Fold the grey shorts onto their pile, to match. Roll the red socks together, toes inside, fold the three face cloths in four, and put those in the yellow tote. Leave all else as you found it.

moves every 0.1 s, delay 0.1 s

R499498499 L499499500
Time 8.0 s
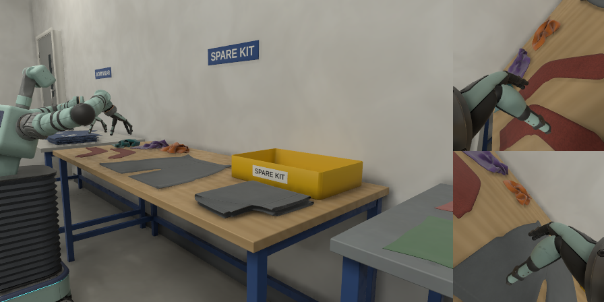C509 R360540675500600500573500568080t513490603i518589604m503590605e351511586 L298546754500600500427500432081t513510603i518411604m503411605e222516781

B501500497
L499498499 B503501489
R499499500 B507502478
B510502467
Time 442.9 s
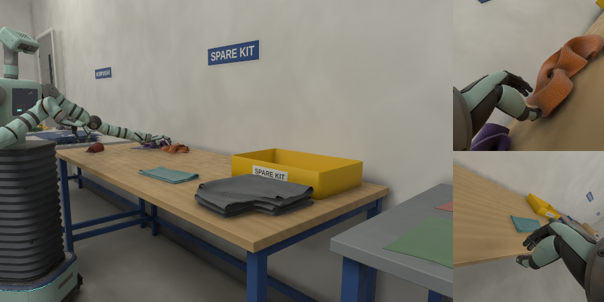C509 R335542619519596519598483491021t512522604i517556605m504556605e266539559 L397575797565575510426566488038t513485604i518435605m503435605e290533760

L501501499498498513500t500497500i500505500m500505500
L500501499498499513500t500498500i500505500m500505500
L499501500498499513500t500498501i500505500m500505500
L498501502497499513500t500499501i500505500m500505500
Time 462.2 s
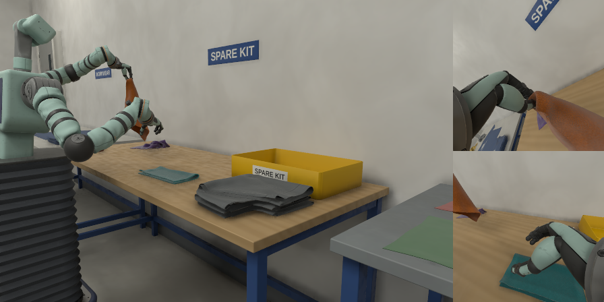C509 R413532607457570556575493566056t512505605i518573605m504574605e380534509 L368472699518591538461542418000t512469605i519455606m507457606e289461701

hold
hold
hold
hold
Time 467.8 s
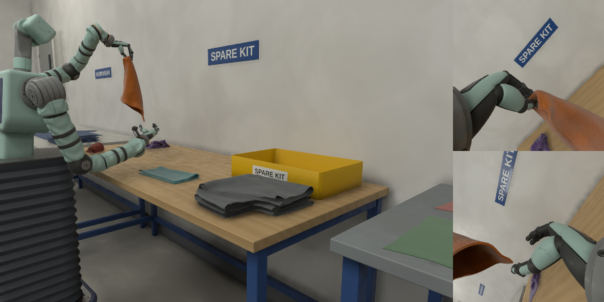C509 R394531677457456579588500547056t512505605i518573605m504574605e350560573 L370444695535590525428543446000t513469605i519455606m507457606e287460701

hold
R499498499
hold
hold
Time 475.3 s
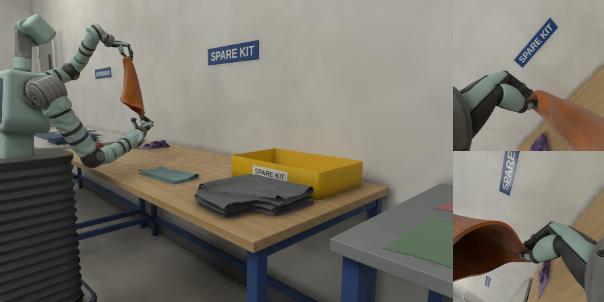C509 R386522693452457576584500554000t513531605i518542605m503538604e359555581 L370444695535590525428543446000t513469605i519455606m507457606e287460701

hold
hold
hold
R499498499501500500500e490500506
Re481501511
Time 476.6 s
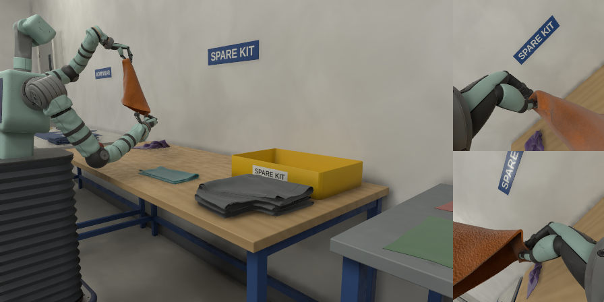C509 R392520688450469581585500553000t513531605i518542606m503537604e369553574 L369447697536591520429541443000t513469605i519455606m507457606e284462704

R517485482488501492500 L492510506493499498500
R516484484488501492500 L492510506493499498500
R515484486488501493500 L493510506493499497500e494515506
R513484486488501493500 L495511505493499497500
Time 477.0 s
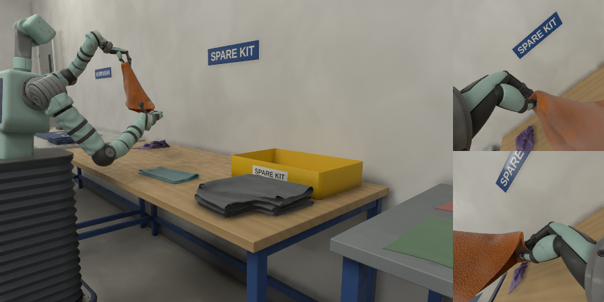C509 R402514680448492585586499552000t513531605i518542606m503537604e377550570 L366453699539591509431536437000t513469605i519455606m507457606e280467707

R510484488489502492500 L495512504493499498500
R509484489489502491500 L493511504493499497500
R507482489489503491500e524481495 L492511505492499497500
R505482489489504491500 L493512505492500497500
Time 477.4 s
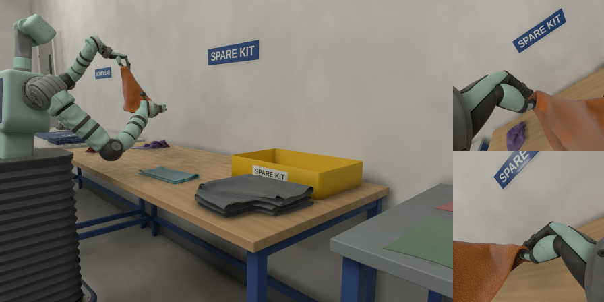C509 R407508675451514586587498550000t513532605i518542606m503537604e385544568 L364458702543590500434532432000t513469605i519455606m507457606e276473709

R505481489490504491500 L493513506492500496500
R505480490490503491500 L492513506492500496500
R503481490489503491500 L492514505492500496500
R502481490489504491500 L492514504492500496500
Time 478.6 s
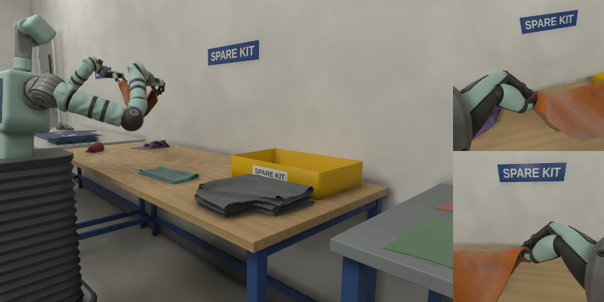C509 R412488664483567572591482538000t513532605i518542606m503537604e406514569 L357479707558575470438517423000t513469605i519455606m507457606e259496713

R495483498489501490500 L500518498493500496500
R494483499489501490500 L501518498494500496500
R494483500490501490500 L501518498494500495500
R493483500490501490500 L501520497494500495500
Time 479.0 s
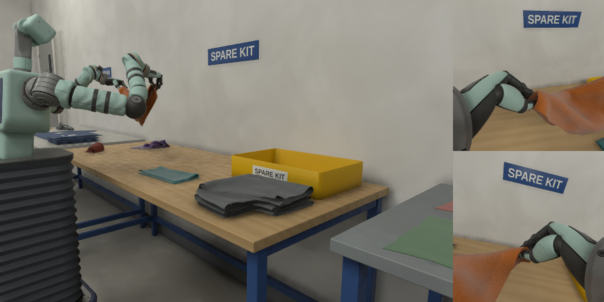C509 R411481664496579561588474540000t513532605i518542606m503537605e408502574 L358487706563568463439513422000t513469605i519455606m507457606e257506711

R492483500490501490500 L502520495494500495500
R491484501490501490500 L503520495493500495500
R491484502490501490500 L503521494493501495500
R490484502490501490500 L504522494494501496500
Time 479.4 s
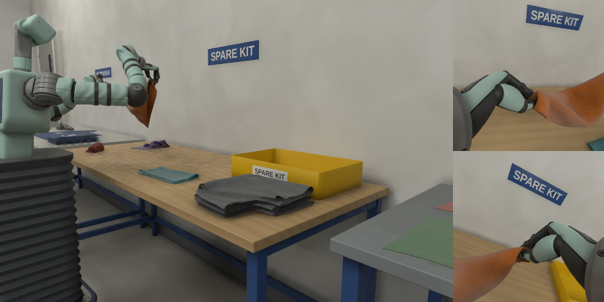C509 R408475664510587548584467543000t513532605i518543606m503537605e408491579 L359496705568559456440510420000t513469605i519455606m507457606e255517708

R489484503490501490500 L505522494494500496500e502527486
R488484504491501490500 L505522493494500495500
R487485504491501490500 L506523492494500495500
R488486504491501491500 L506522491494500496500
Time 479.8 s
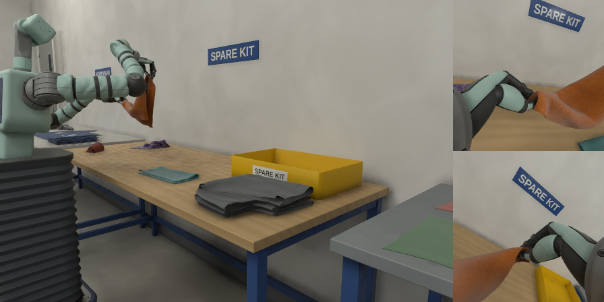C509 R404469666524591535579461547000t513532605i518543606m503537605e405481586 L362506703571550450440506420000t513469605i519456606m507457606e254528702

R490488504493501492500 L505517492495500497500
R493492502495501494500 L503511495497500497500
R495496500 L501505497
Ri496477488
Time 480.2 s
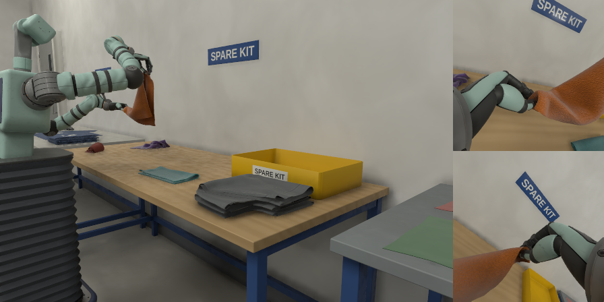C509 R400464667535590524575457550000t513532605i518543606m503537605e401474591 L364514700574542447440504420000t513469605i519456606m507457606e254536697

R500498498
hold
hold
hold
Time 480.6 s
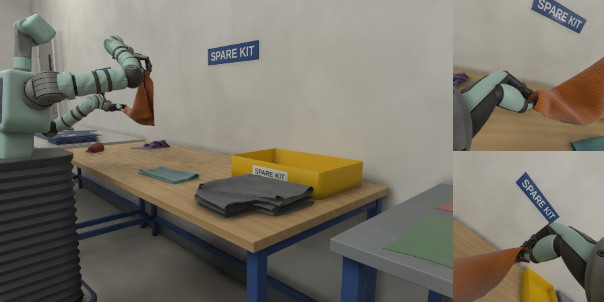C509 R400464667536590524575457550000t513532605i519542606m503537605e401473592 L364515700574542447440504420000t513469605i519455606m507457606e254536696

L501498499
hold
hold
L500498498
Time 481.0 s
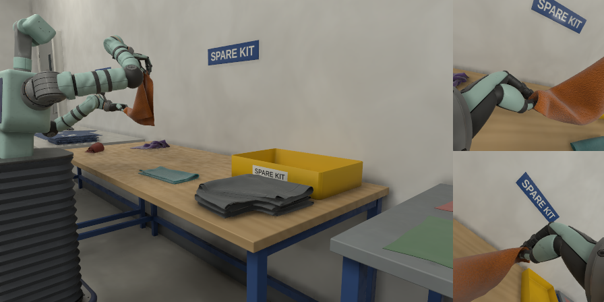C509 R400464667536590524575457550000t513532605i519542606m503537605e401473592 L364515700574542447440504420000t513469605i519455606m507457606e255536696

hold
hold
hold
hold
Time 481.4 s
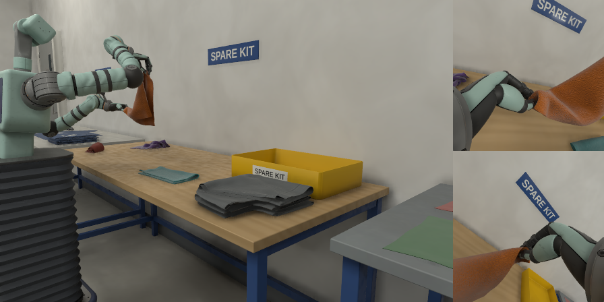C509 R400464667536590524575457550000t513532605i519542606m503537605e401473592 L365515700574542447440504420000t513469605i519455606m507457606e255536696

hold
hold
L500499498t503473487i497519491m497508495
Lt501493496i499500498m497495499
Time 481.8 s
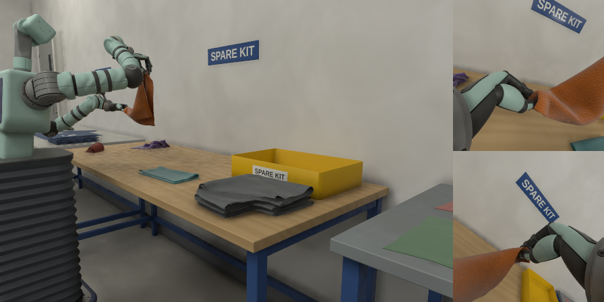C509 R400464667536590524575457550000t513532605i519542606m503537605e401473592 L365515700574542447440504420000t513469605i519455606m507457606e255536696

L501499497499500500500t500517500i499479500m499477500
Lt500526500i499470500m499471500
L501498497t501529500i499472498m499474499
L501499497500500499500t500516499i500486498m499487499
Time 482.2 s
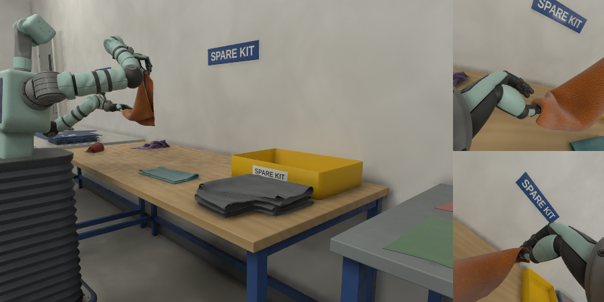C509 R400464667536590524575457550000t513532605i519542606m503537605e401473592 L365515699574541447440503420029t512480605i518439607m505439606e255536696

Li500497499
R499498498499500500500 L499499499t499500500
R499498498496501499500 L497500501499499499500t500499500
R500499499492502498500 L493501503498499498500
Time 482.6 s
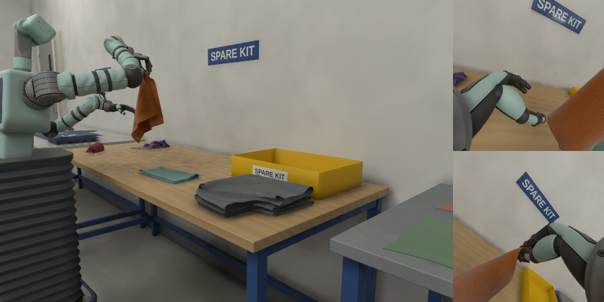C509 R400464667536591522575458551000t513532605i519542606m503537605e401473592 L365515699574540447440504420057t512496604i518426605m504426605e255537696

R502498499490503497500e495483502 L487502506498499498500
R503498499489503496500e494478501 L480503511498498498500
R504498498488503496500e493477501 L475505513498498497500
R505498498488503496500e492480501 L473505514497498497500
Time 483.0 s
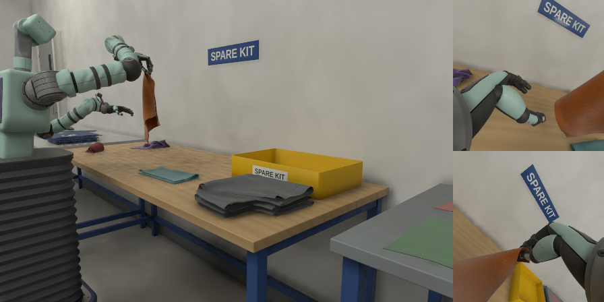C509 R402464667541591506576462554000t513532605i519542606m503537605e399466592 L359517703577536447443503418056t513495604i518426605m504426605e249538694

R506498498489504496500e491481503 L473505514497498498500
R507499499489504496500e490483505 L474504513498499498500
R506499499488503496500e489485507 L477504510498499498500
R505498498488504497500e488485506 L481503507498499498500
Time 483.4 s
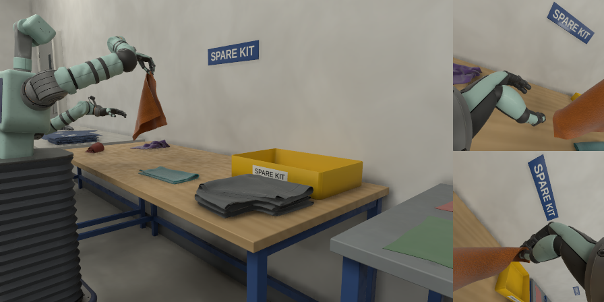C509 R405464667546588489576467555000t513532605i519542606m503537605e395457593 L348519709579532448444502417056t513495604i518426605m504426605e237539692

R504499498489504497500e487485507 L483503505498499498500
R504499499489504496500e486487509 L483503504499500498500
R504498499488504496500e485490512 L483502504499500498500
R504499499488504497500e486494513 L484502504
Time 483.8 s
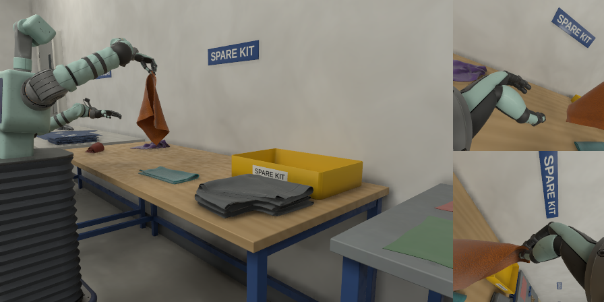C509 R408464666550581468579474556000t513532605i519542606m503537605e389450596 L339521712581528448445501416056t513495604i518426605m504426605e229539689

R504499498489505497500e486496513 L484503503499500499500
R504500498489505497500e485496513 L484503502498499498500
R504500499489504497500e484496513 L485502501498499498500
R504499499489504496500e484498514 L486501500499500498500
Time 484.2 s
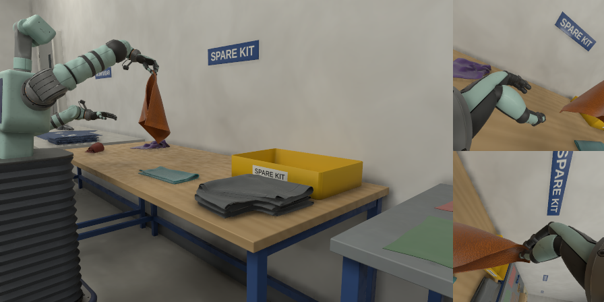C509 R409464666550573453581479554000t513532605i519542606m503537605e383447601 L333523714582525448446501416056t513495604i518426605m504426605e223540686

R503499498488504496500e486503515 L486502498499500499500
R503499498489504497500 L487502498499500499500
R503500499491503497500e487503513 L490501498499500499500
R502500499493502498500 L493500498499500499500
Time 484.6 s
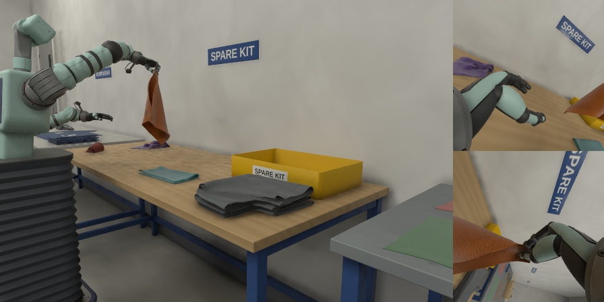C509 R411464666550559437584485552000t513532605i519542606m503537605e377447607 L326525714582522448446500416056t513495604i518426605m504426605e218540682

hold
L499499498
R500499497500500499500
hold
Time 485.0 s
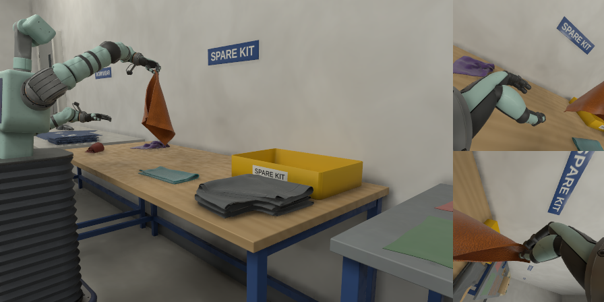C509 R412464666550556433585486552000t513532605i519542606m503537605e374447609 L325525714583521448446500416056t513495604i518426605m504426605e217541681

hold
hold
hold
hold
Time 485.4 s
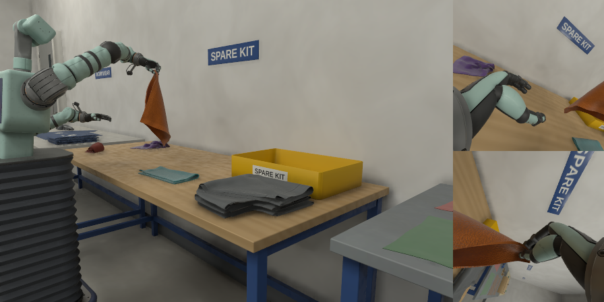C509 R412464666550555433585486551000t513532605i519542606m503537605e374447609 L325525714583521448446500416056t513495604i518426605m504426605e216541681

R500499497
hold
hold
hold
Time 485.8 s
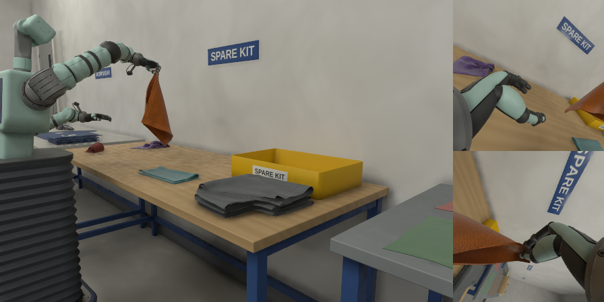C509 R412464666550555433585486552000t513532605i519542606m503537605e374447609 L325525714583521448446500416056t513495604i518426605m504426605e216541681

hold
hold
hold
hold
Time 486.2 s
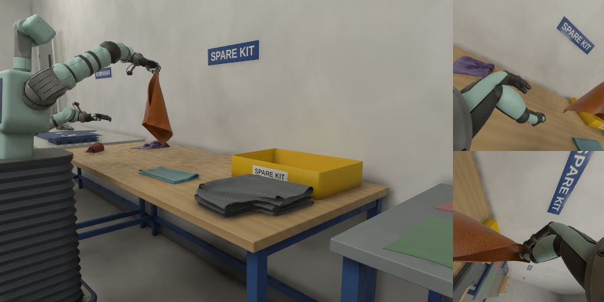C509 R412464666550555433585486551000t513532605i519542606m503537605e374447609 L325525714583521448446500416056t513495604i518426605m504426605e216541681

hold
hold
hold
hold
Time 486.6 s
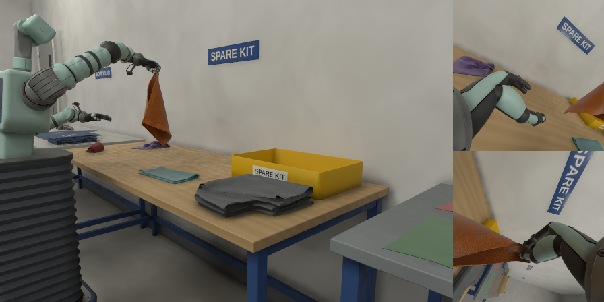C509 R412464666550555433585486551000t513532605i519542606m503537605e374447609 L325525714583521448446500416056t513495604i518426605m504426605e216541681

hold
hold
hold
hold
